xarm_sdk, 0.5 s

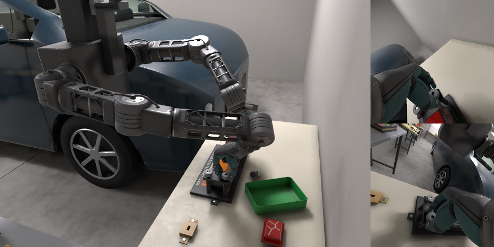R 599 -170 962, 1 0 -100, -92 39 -1, 20, tips 15 28 125, 24 62 126, 6 65 126, -10 41 66. L 600 130 966, 0 0 -100, -11 -99 0, 24, tips 15 -27 124, 23 -67 125, 6 -65 125, -10 -40 66. Base. Camera 770 -866 1517, -36 82 -45, 93 37 -6
right.set_servo_cartesian([599.0, -170.4, 961.8, -179.4, 0.5, -112.7])
right.set_gripper_position(180)
right.move_thumb(14.8, 28.0, 124.9)
right.move_index(24.3, 62.2, 126.0)
right.move_middle(6.3, 64.5, 125.9)
right.move_ring(-9.8, 40.6, 65.5)
left.set_servo_cartesian([599.9, 130.2, 966.5, -179.8, 0.2, -6.5])
left.set_gripper_position(213)
left.move_thumb(15.5, -26.9, 124.1)
left.move_index(23.4, -66.9, 124.9)
left.move_middle(6.4, -65.0, 125.0)
left.move_ring(-9.9, -40.3, 65.7)
base.move(0.0, 0.0, 0.0)

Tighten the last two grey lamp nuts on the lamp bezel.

right.set_servo_cartesian([599.9, -171.0, 961.3, -179.4, 0.4, -138.0])
right.set_gripper_position(33)
right.move_thumb(15.8, 41.2, 121.2)
right.move_index(23.1, 55.7, 123.8)
right.move_middle(6.3, 58.6, 123.6)
right.move_ring(-9.8, 40.6, 62.5)
left.set_servo_cartesian([600.2, 131.2, 966.5, -179.8, 0.2, -34.0])
left.set_gripper_position(185)
left.move_thumb(14.7, -30.0, 123.8)
left.move_index(23.4, -64.2, 125.0)
left.move_middle(6.5, -62.1, 124.8)
left.move_ring(-9.9, -40.3, 65.8)
